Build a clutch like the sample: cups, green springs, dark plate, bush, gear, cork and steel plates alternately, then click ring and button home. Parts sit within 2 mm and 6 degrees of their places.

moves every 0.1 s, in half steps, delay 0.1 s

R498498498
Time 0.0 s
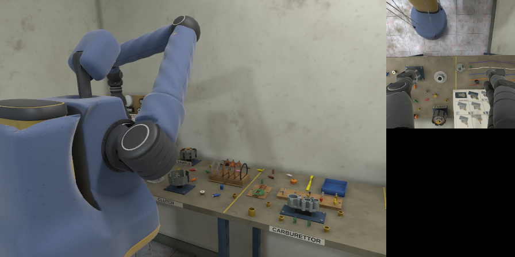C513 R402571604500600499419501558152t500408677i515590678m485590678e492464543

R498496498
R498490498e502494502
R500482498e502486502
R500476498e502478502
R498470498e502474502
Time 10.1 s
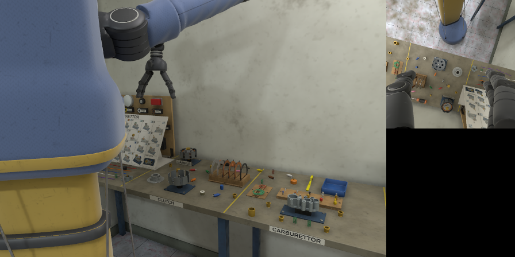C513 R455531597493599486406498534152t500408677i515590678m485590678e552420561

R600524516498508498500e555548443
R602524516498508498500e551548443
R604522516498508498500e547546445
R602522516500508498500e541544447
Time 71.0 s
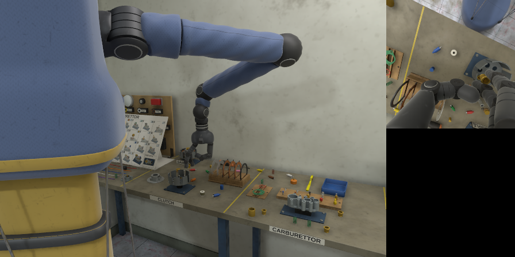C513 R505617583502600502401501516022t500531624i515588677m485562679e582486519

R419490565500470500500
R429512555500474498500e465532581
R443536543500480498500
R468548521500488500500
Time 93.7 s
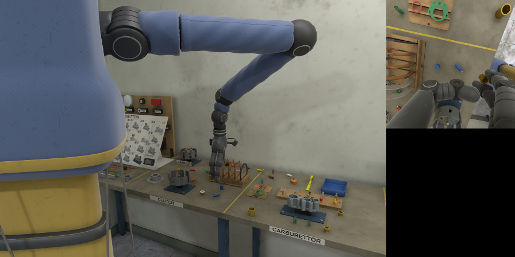C513 R523622573499600503461502408021t500532625i515588678m485563678e586479502

R409484560500502500500e479556580
R411484558
R409482562500502500500
R407484560
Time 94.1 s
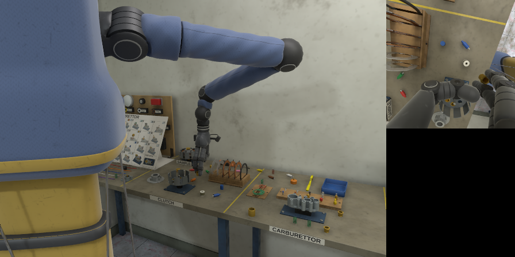C513 R504619586498600503460502408021t500531625i515588678m485563678e581492519

R411484556500504500500
R413486556e454542585
R419506553e452526589
R429528545e455524577
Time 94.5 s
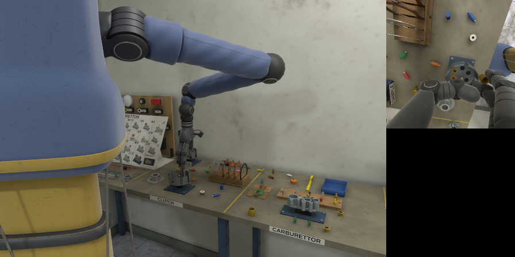C513 R485616599498600503458502409021t500532625i515588678m485563678e571503539

R460542525500502498500
R486546506500502500500
R498530496
hold
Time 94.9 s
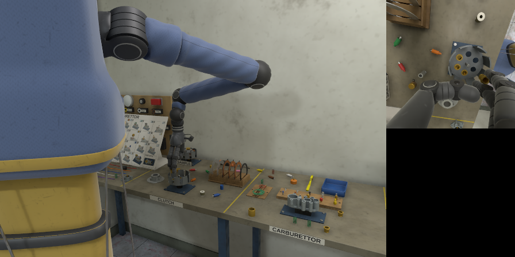C513 R475625606499600502457501410021t500532625i515588678m485563678e564509550

hold
hold
R500510504
R504522506
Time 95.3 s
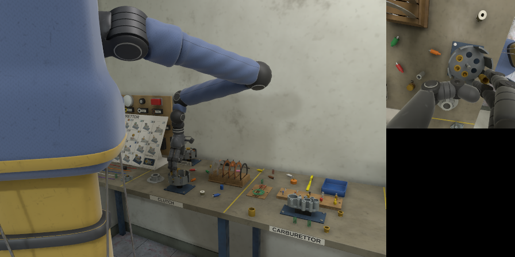C513 R475626605499600502458502409021t500532625i515588678m485563678e564509550

R504530502
R502532500
R498528500
R498520498
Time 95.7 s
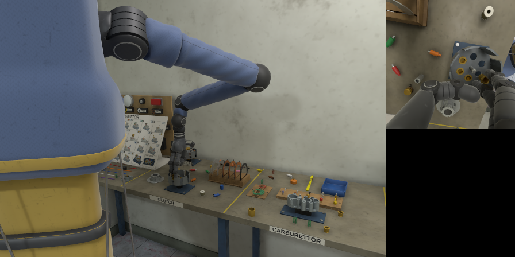C513 R477633607499600502457501409021t500532625i515588678m485563678e563512550

R498508498
R498500498
hold
hold
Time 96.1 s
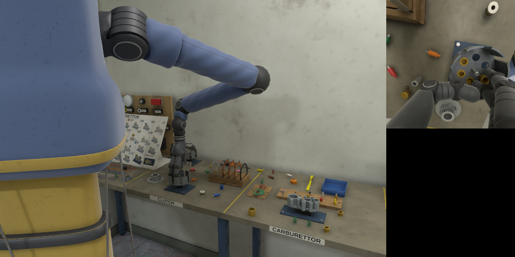C513 R476636607499600502458501409021t500532625i515588678m485563678e562514550

hold
R498498498
R498500498
R498502496
R496500496
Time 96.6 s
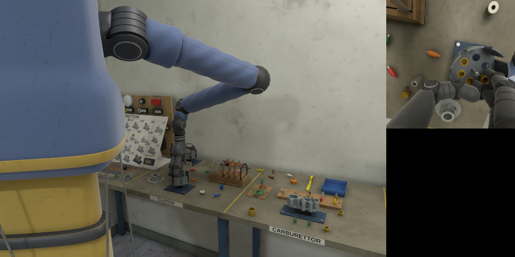C513 R476637607498600502457502409021t500532625i515588678m485563678e562514550

R496500496
R496500498
R496500498
R498496498
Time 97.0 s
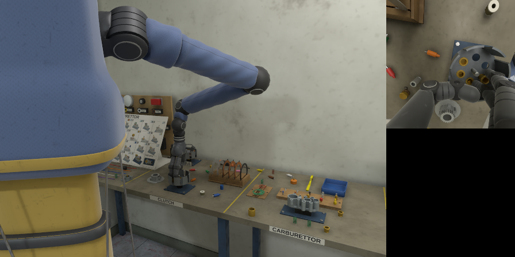C513 R476637607498600502457501410021t500532625i515588678m485562678e562514550

hold
hold
hold
hold
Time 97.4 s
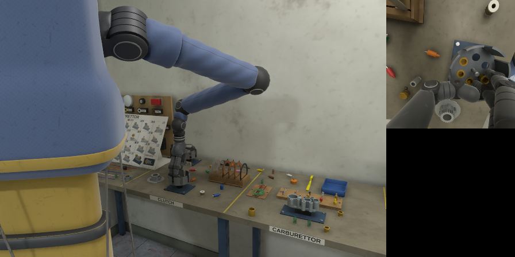C513 R476637607498600502458501409021t500531625i515588678m485562678e562514550

hold
Rt500499497i500511496m500493500
Rt500499498i500512496m500490500
Ri500513495m500487500
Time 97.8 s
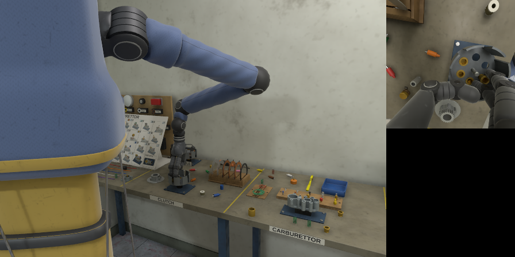C513 R476637607498600502458502409022t500531623i515592677m485561678e562514550

Rt500500501i500505498m500496500
Ri500502499m500500501
Rt500501502i500500499m500505500
Rt500501502i500499500m500510500
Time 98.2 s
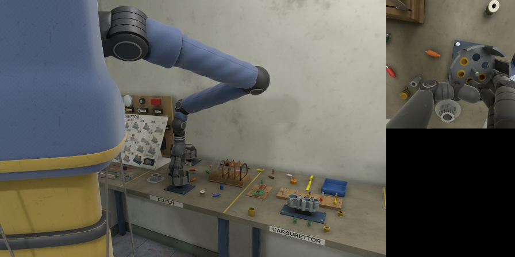C513 R476637607498600502458502409021t500531624i515597676m485554678e562514550

Rt500501501i500498500m500513499
Rt500499498i500499501m500515499
Rt500499497m500510499
Rm500497500
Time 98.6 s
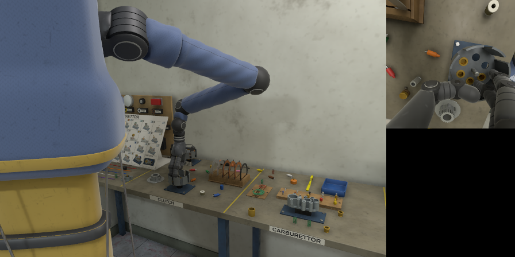C513 R476637607498600502457501409027t500531624i515595676m485567678e562514550

Rm500492501
R498492498m500491501
R498464498
R502434496t500500501m500497500
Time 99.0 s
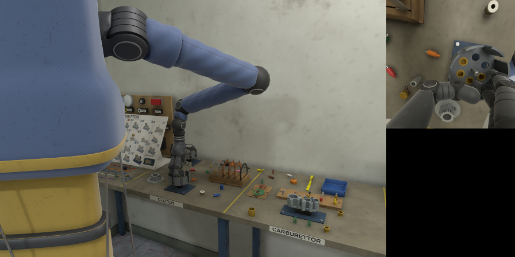C513 R476636606499600502457501409024t500531622i515595676m485561678e562514550

R516416486t500500502
R533420471500504500500t500501502
R559448455500506500500t500501503
R579478441498508500500t500501501
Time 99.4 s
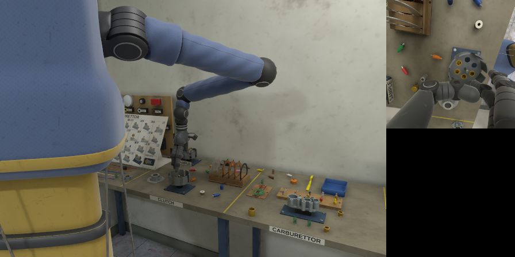C513 R482620603498600503456502410023t500531624i515595676m485559678e568506545

R589494436498508500500t500499498
R589496436500508500500t500499496
R587494436500508500500
R587494436500508500500
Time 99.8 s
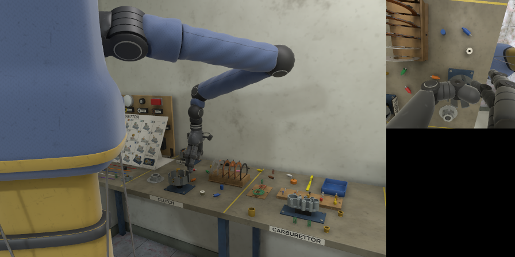C513 R501619589499600503451502413023t500531622i515595676m485559678e578495526

R587494436500510500500
R587494434500510500500t500500501
R589494434500508500500t500500502
R587494436500508500500
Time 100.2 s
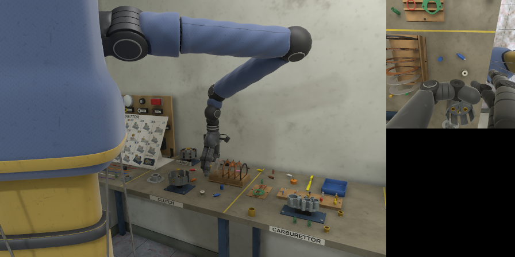C513 R521618576499600503445502417023t500531622i515595676m485559678e585481506

R587494436500508498500t500501502
R585494436500508500500t500501503
R587494434500508500500t500500501e501440426
R587492436500508500500t500499498
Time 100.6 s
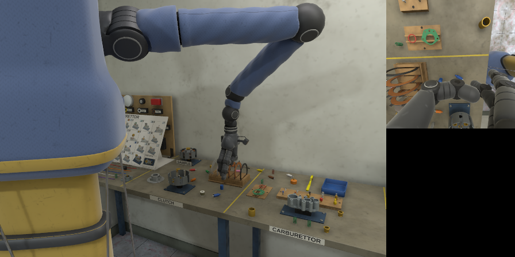C513 R540618562499600502440502420022t500532625i515595676m485559678e587466490

R587494436500508500500t500499497
R585494434500508500500t500499497
R587494434502510500500
R587494434500510498500e491458450
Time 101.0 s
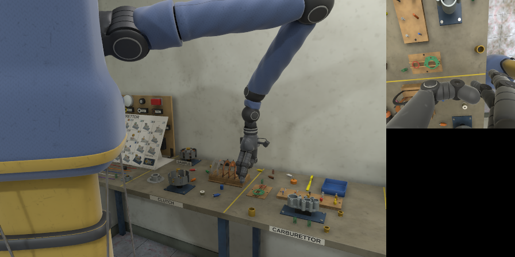C513 R560617548499600503434502424024t500531622i515595676m485559678e586454476

R585494434500508498500t500500501
R585494434500508500500
R587494434500508500500t500501502
R587492434500508500500t500501502
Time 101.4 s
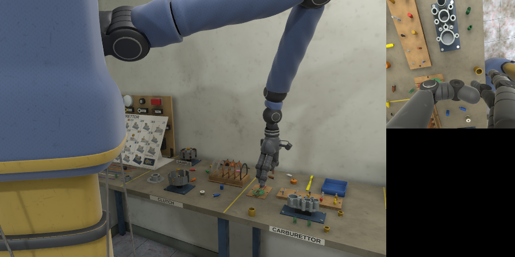C513 R579616535500600503430502429023t500531623i515595676m485559678e584444466

R585492434500508500500t500501503e492482476
R585494434500508498500t500500501e492484474
R585494436502508498500t500499498e494490484
R585494436500510498500t500499497e496492488
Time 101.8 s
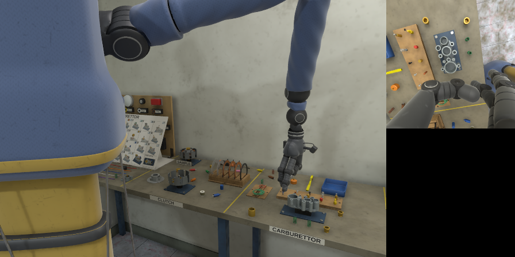C513 R599616520500600503425502433023t500532625i515595676m485559678e582438459

R585494436500510498500e498498492
R585494436500508500500e500504496
R587492434500508500500e500504496
R583498437500508498500e504514504
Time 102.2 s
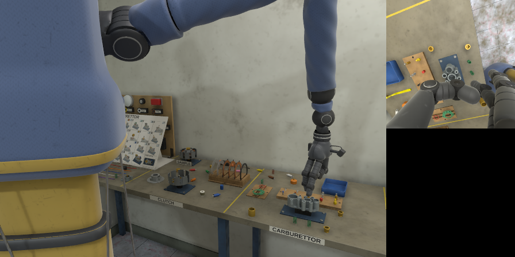C513 R619615506500600503421501439023t500531622i515595676m485559678e581436455

R569526445500506498500t500500501
R553556459500506498500t500501502
R528580479t500501502
R506592496t500501503
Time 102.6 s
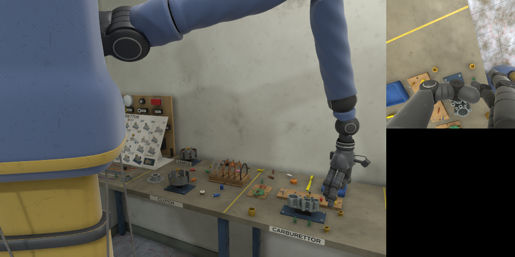C513 R633623496500600503418502443023t500531624i515595676m485559678e582441458

R496584504t500500501
R494560504t500499498e515564542
R494530500t500499496
hold
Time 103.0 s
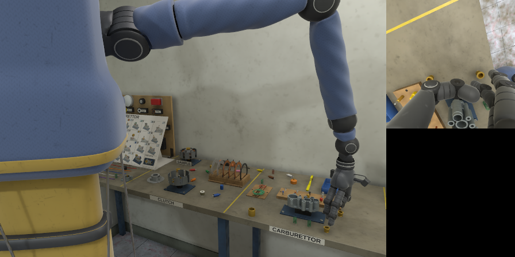C513 R633640496500600503418502443023t500531624i515595676m485559678e586453467

hold
hold
Rt500500501
R498502500t500500502
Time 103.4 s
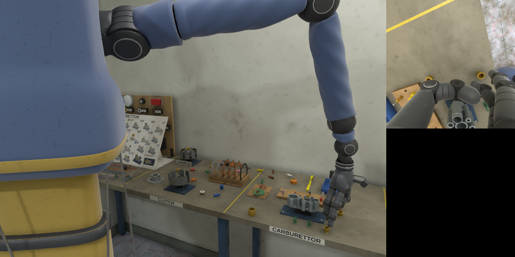C513 R633640496501600503418502443023t500531622i515595676m485559678e586454467

R496506498
R494508498t500501502
R494508498t500501502
R494508498
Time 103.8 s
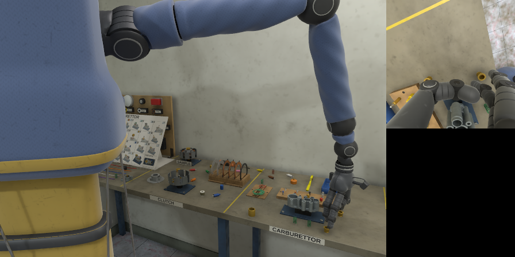C513 R633642496501600503418502443023t500531624i515595676m485559678e586455468

R494506500t500499498
R496506500t500499497
R496508498
R496508498
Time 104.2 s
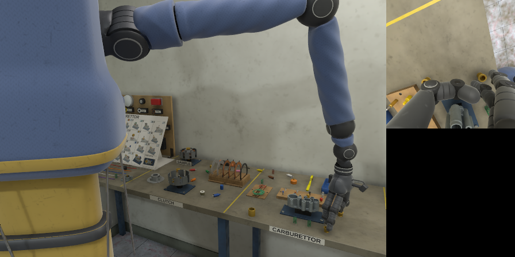C513 R632644496501600503418502443023t500531623i515595676m485559678e586457470

R498508498
R498506500t500500501
R498506500
R496506500t500500502
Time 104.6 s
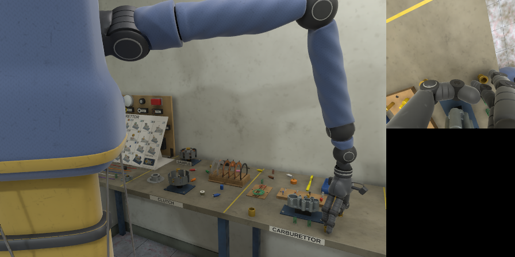C513 R632647495501600503418502443023t500531623i515595676m485559678e587459471

R496504500t500501502
Rt500501502
R496500498
Rt500499498
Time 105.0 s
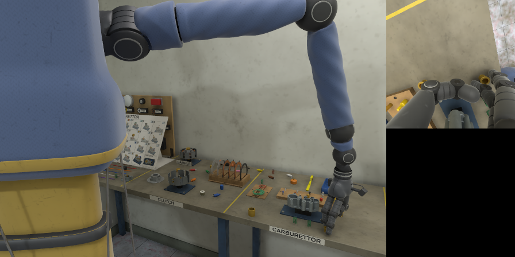C513 R632648495501600503418502443022t500532625i515595676m485559678e587460472

R496500500t500499497
hold
R496498500
R498496500
hold
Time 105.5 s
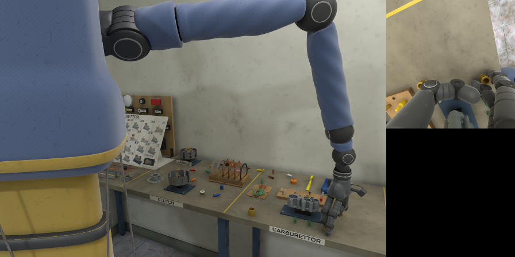C513 R631648495501600503418502443023t500531622i515595676m485558678e587460473

Rt500500501
Rt500500502
Rt500501502
Rt500501503
R498496498t500500501
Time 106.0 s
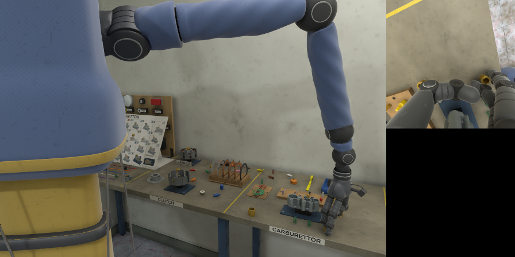C513 R631648495501600503418502443023t500531624i515595676m485559678e587460473

R500494498t500499498
R500492498t500499496
Rt500499497
R498496500
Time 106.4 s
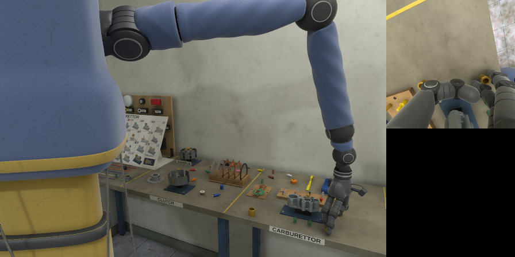C513 R632648495501600503418502443023t500531623i515595676m485559678e587460472

hold
Rt500500501
hold
Rt500501502i500492502m500506500
Rt500501502
Rt500501503
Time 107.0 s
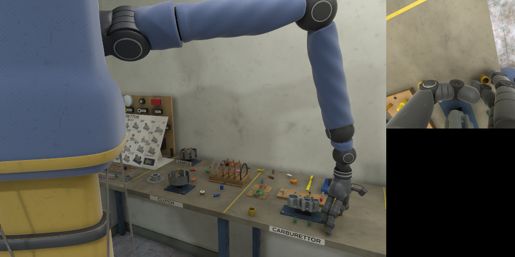C513 R632648495501600503418502443023t500531623i515593677m485560678e587460472

Rt500500501i500494501m500506499
Rt500499498i500491502m500508499
Rt500499497i500490502m500510499
Rt500499497i500499500m500501500
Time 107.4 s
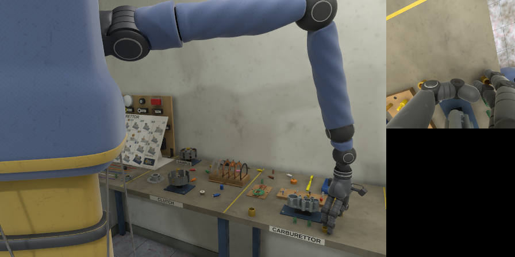C513 R632648495501600503418502443021t500532624i515585678m485566678e587460472

Ri500504499m500497500
Rt500499500m500495501
Rt500500501i500504499
Ri500502500
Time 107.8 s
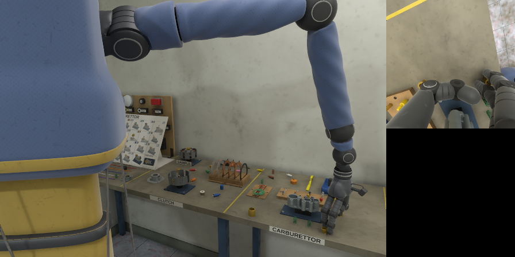C513 R632648495501600503418502443022t500531622i515585678m485567678e587460472

Rt500501502m500499500
Rt500501502
Rt500501503
Rt500501501i500508498m500494500
